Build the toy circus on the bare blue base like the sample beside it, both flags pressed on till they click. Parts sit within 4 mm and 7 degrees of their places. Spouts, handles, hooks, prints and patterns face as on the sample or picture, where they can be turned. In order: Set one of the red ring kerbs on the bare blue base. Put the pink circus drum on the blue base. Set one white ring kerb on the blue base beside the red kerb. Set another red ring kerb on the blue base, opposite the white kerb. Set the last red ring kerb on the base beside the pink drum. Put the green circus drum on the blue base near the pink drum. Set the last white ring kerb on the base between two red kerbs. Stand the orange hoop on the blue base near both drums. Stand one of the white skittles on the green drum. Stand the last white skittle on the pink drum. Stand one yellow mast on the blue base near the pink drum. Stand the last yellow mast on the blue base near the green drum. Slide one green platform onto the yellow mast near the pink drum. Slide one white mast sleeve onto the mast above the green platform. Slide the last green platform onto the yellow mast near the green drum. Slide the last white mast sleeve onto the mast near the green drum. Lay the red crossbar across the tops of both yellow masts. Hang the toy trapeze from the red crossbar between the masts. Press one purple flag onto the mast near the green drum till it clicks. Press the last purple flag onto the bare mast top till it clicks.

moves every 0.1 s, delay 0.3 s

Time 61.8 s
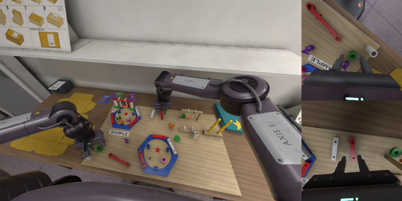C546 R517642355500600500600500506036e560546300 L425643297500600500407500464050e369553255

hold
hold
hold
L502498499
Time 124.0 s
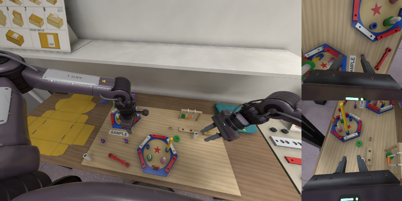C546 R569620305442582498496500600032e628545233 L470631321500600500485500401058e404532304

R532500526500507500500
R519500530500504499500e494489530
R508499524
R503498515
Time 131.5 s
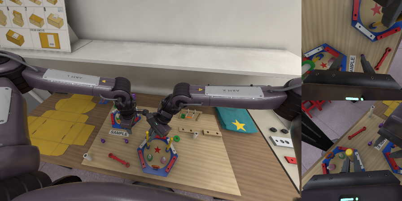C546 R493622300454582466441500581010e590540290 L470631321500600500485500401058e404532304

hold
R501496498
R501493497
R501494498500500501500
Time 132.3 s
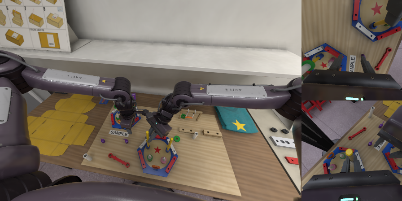C546 R494621299454582466441500580010e591540289 L470631321500600500485500401058e404532304

R500501499
R500503499
R500505499
R500505499
R500504499
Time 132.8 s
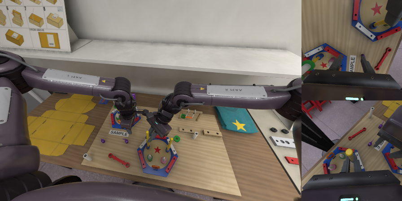C546 R494621299454582466441500580010e590540289 L470631321500600500485500401058e404532304

R501504499
R501505499
R501505499500500499500
R501506499
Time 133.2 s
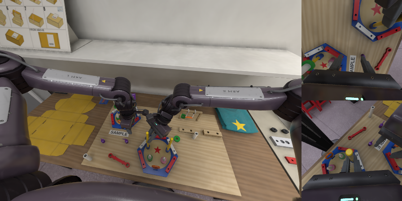C546 R493623299454582466441500580010e590541290 L470631321500600500485500401058e404532304

R501507499
R502507499
R502508499
R501508499
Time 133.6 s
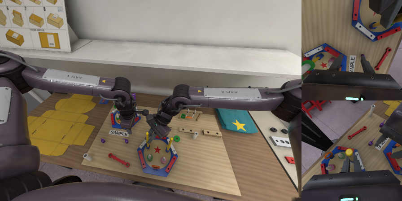C546 R493625300454582466440500580010e590542290 L470631321500600500485500401058e404532304

R501508499
R501508499
R501507499
hold
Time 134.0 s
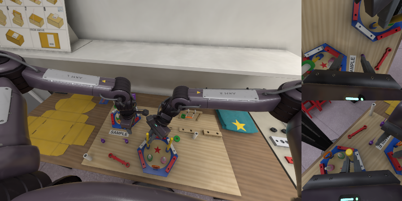C546 R493627300454582465440500580010e589543291 L470631321500600500485500401058e404532304

R502501499
hold
hold
R501499499500500500500
hold
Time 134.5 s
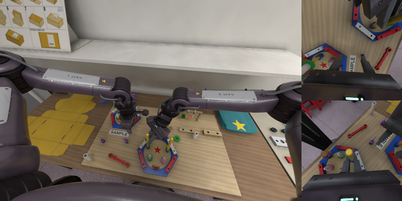C546 R493628300453581465440500580010e589544291 L470631321500600500485500401058e405532304

hold
hold
R501499499500500500514
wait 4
R503495501501500499500
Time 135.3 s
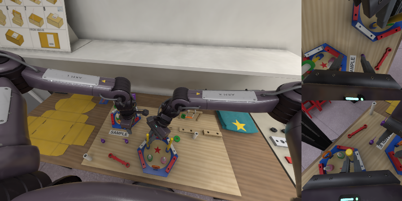C546 R493628300453581465440500580024e590544290 L470631321500600500485500401058e404532304

R507490503
R511483506
R514477508500500500516
R518480508500501499500 L508500498500500498500
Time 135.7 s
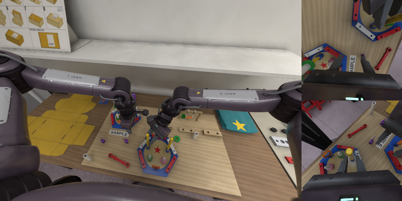C546 R495626301454582466440500580024e590542290 L470631321500600500485500401058e404532304

R523488507500503499500 L517502497500500496500
R534496507501506499500 L532504495499500493500
R545502507502509498500 L546506493498500489500
R550505507502510497500e528497474 L554506493498500487500e518512512
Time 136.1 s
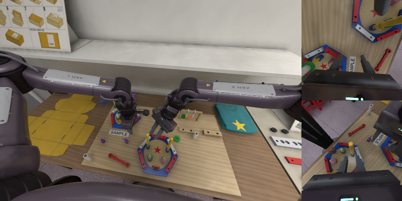C546 R503618305454583467442500582024e596538286 L473631320503600500485500401058e406532304

R550508507501511497500e525497474 L556506492498500487500e520513512
R550509506501511497500 L556506492498500486500e520517512
R550509506501511496500 L555507493498500485500e520519510
R549509507502511496500 L554507493498500486500e522520509
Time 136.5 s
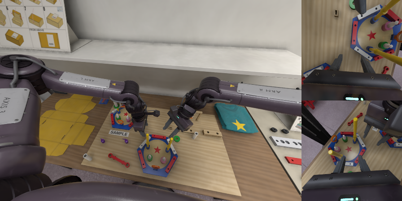C546 R523620308453585476456500590040e608537274 L495634318521598496485500401058e413537310

R549509507501511496500 L553507492498500486500e522522508
R548508506501510496500 L550507493499500487500e521521507
R546510506501510496500 L543509494499500488500e520521506
R542511505501509496500 L530510496499500491500
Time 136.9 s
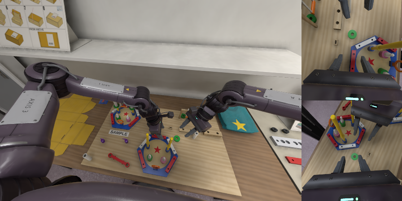C546 R545624312454588486472500596040e618538262 L520637315541591493485499401058e422546314

R537511505501508497500 L516509498
R526511503500506498500 L506506498500500498500
R514510501500503498500
R505506500 L498500500
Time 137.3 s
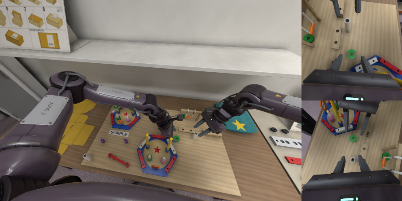C546 R565629315457590494485500599040e622540253 L534642313551585492484500401058e429553316

R500501499500501500500
R499499499
hold
hold
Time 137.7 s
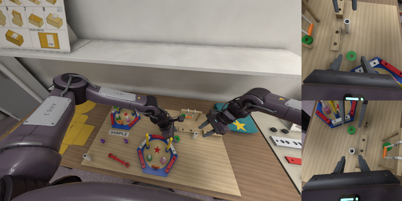C546 R569632315457590495489500599040e623541252 L534643313552585492485500401058e429554316

hold
R498499500
R497499500 L498499500
R497499499
L498499499
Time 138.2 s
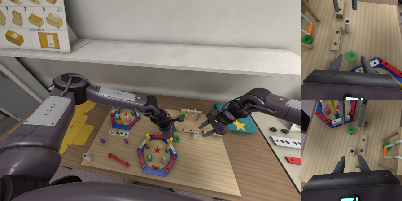C546 R569632315457590495489500599040e622541252 L534643313552585492485500401058e429554316

hold
hold
L504506498
L508513497500500500460
L508515497500500500460
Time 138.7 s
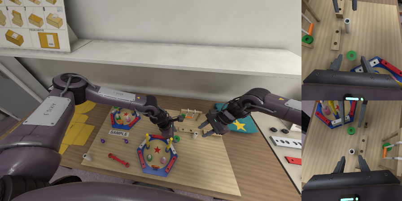C546 R568632315457590495489500599040e622541253 L534643313552585492485500401058e428554316

L507512498500499499460
L503506498
L500501499500500500460
L499499499501500500461
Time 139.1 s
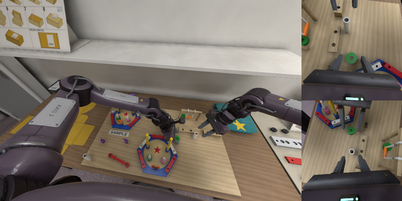C546 R568632315457590495489500599040e622541252 L537648313552585492485500401058e432558316

hold
L499500500500500500500
hold
hold
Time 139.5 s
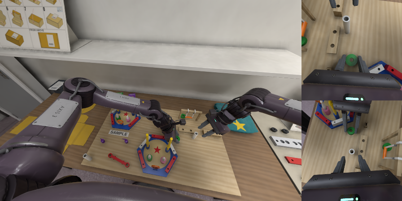C546 R568632315457590495489500599040e622541253 L538649312553585492485500401037e433558316

hold
L499492499
L499483499
L499470499
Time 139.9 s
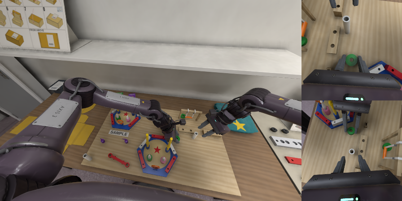C546 R568632315457590495489500599040e622541253 L538649313553585492485500401037e433558316

L499458499e496475501
L499452499
L499450499
L497450497500501500500
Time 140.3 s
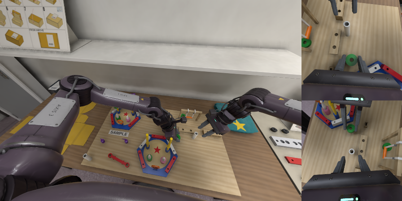C546 R568632315457590495489500599040e622541252 L538639312552585492485500401037e431552316

L495451494500502500500e492474496
L490456489500505500500e490475494
L484464483500507500500
L477473477499510500500
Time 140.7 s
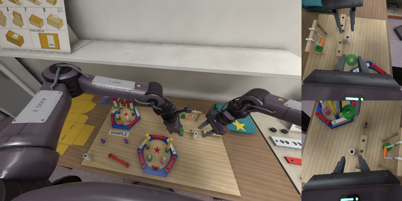C546 R568633315457590495489500599040e622542253 L537618312552585492484500401037e427540315

L473482472499512500500
L473489472500512500500
L477493476500510500500
L485500484500507500500
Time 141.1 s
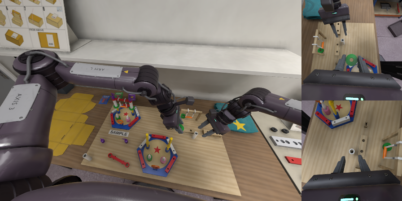C546 R568632315457590495489500599040e622541253 L530603304551585485472500404037e418534311

L493505492
L497505497
hold
hold
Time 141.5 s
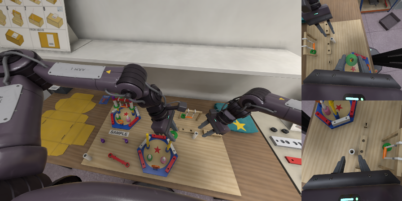C546 R568632316457590495489500599040e623541253 L522601295549585479460500408037e413534309

hold
L499500499
L499502499
L499504499e500500501
L499504499e500500501
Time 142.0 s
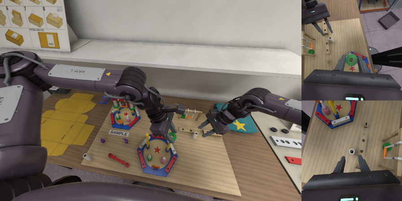C546 R568632315457590495489500599040e623541253 L521602295549585479460500408037e413534309

L499504499e501501501
L499505499
L499504499
L499504499
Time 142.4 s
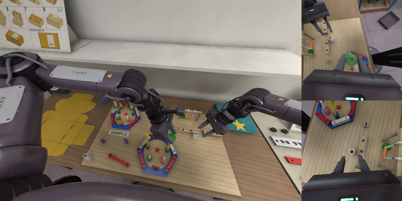C546 R568633315457590495489500599040e623541253 L521605295549585479460500408037e413535309

L499504499
L499504499
L499503499
hold
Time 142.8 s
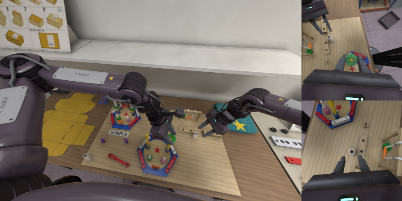C546 R568633315457590495489500599040e622541253 L521607295549585479460500408037e413536310

hold
hold
L498505499
L498512499
L499519500
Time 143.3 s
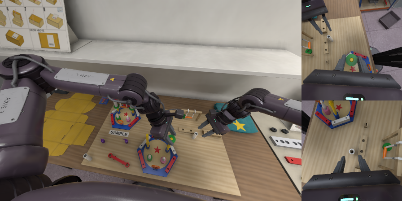C546 R568633315457590495489500599040e622541253 L521608295549585479460500408037e413536310

L499523500
L499525499
L499525499e503511503
L498523499e503509502
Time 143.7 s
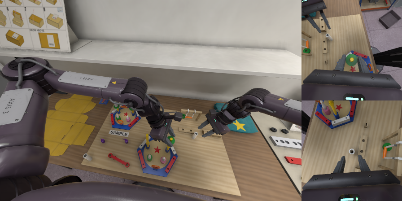C546 R568633315457590495489500599040e623541253 L521614295549585479460500408037e414541311

L498521499
L499515499
L499510499
hold
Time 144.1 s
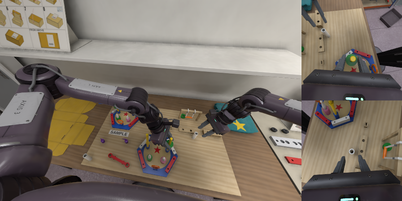C546 R568632315457590495489500599040e622541253 L521625295549585479460500408037e415545312

hold
hold
R496505499 L499500499500501500514
R493512499
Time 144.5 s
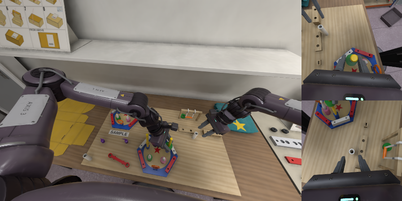C546 R568632315457590495489500599040e623541253 L521629295549585479460500408037e416547312

R490519499 L499500499500500500500
R488523499501500499460
R490519499
R493512498500500500500 L499499499
